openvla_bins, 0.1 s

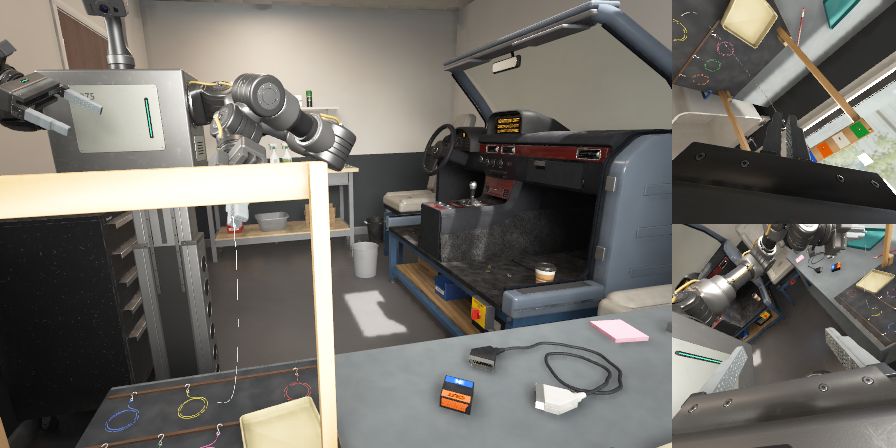R -540 -224 757, 86 41 30, 0 60 -80, 110. L -149 -12 546, 17 79 -59, 66 -54 -52, 8. Camera 452, -3 -97 -24

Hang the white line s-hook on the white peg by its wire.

128 128 128 128 128 128 255 132 120 119 128 111 140 18
